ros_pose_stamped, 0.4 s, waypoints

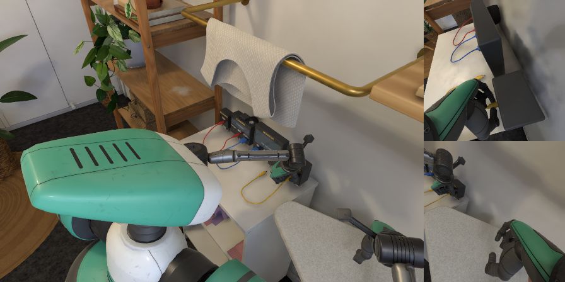R 432 -343 203, 0 15 -99, 100 0 0, 15, tips 17 25 106, 17 68 108, 7 43 74, -10 40 66, -21 39 59. L 661 -41 35, 26 -35 -90, -8 -94 34, 2, tips 14 -36 106, 19 -60 108, 6 -45 63, -10 -43 56, -23 -41 51. Base. Camera -75 -316 868, 56 51 -65, 66 -75 -2
right_pose: {position: {x: 0.4322, y: -0.3430, z: 0.2025}, orientation: {x: -0.707, y: -0.704, z: -0.052, w: 0.052}}
right_gripper: {position: 0.0154}
right_thumb: {thumb_x: 0.0172, thumb_y: 0.0254, thumb_z: 0.1062}
right_index: {index_x: 0.0171, index_y: 0.0683, index_z: 0.1078}
right_middle: {middle_x: 0.0066, middle_y: 0.0434, middle_z: 0.0744}
right_ring: {ring_x: -0.0096, ring_y: 0.0400, ring_z: 0.0664}
right_little: {little_x: -0.0214, little_y: 0.0389, little_z: 0.0595}
left_pose: {position: {x: 0.6612, y: -0.0406, z: 0.0354}, orientation: {x: 0.975, y: -0.017, z: 0.138, w: 0.176}}
left_gripper: {position: 0.0018}
left_thumb: {thumb_x: 0.0139, thumb_y: -0.0356, thumb_z: 0.1055}
left_index: {index_x: 0.0186, index_y: -0.0596, index_z: 0.1085}
left_middle: {middle_x: 0.0065, middle_y: -0.0453, middle_z: 0.0625}
left_ring: {ring_x: -0.0102, ring_y: -0.0426, ring_z: 0.0562}
left_little: {little_x: -0.0225, little_y: -0.0415, little_z: 0.0510}
base: {forward: 0.0000, left: 0.0000, turn_left: 0.000}

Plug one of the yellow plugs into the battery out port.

right_pose: {position: {x: 0.4321, y: -0.3428, z: 0.2026}, orientation: {x: -0.707, y: -0.704, z: -0.052, w: 0.052}}
right_gripper: {position: 0.0151}
right_thumb: {thumb_x: 0.0171, thumb_y: 0.0253, thumb_z: 0.1062}
right_index: {index_x: 0.0166, index_y: 0.0680, index_z: 0.1077}
right_middle: {middle_x: 0.0066, middle_y: 0.0435, middle_z: 0.0737}
right_ring: {ring_x: -0.0096, ring_y: 0.0400, ring_z: 0.0665}
right_little: {little_x: -0.0208, little_y: 0.0388, little_z: 0.0597}
left_pose: {position: {x: 0.6619, y: -0.0409, z: 0.0354}, orientation: {x: 0.975, y: -0.018, z: 0.138, w: 0.176}}
left_gripper: {position: 0.0113}
left_thumb: {thumb_x: 0.0167, thumb_y: -0.0286, thumb_z: 0.1065}
left_index: {index_x: 0.0176, index_y: -0.0651, index_z: 0.1075}
left_middle: {middle_x: 0.0065, middle_y: -0.0447, middle_z: 0.0697}
left_ring: {ring_x: -0.0102, ring_y: -0.0411, ring_z: 0.0614}
left_little: {little_x: -0.0213, little_y: -0.0399, little_z: 0.0566}
base: {forward: 0.0002, left: 0.0000, turn_left: 0.000}
